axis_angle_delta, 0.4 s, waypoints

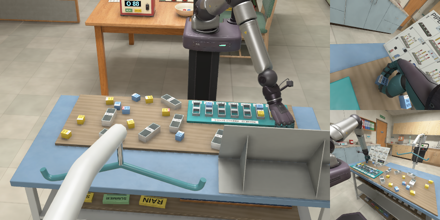R 612 342 39, 0 0 -100, 82 58 0, 23, tips 15 27 125, 24 65 125, 6 65 126, -10 40 66, -22 39 59. Base. Camera 1992 23 1037, -83 -10 -55, -11 99 0

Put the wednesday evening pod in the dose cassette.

position: -0.3 -0.2 2.4; rotation: -0.21 0.19 0.96 0.5; gripper: 0.6; thumb: 0.1 1.4 -0.4; index: -0.1 -0.6 -0.1; middle: 0.0 -0.5 -0.2; ring: 0.0 0.0 -0.5; little: 0.2 0.1 -0.4
base: 0.0 0.0 0.0
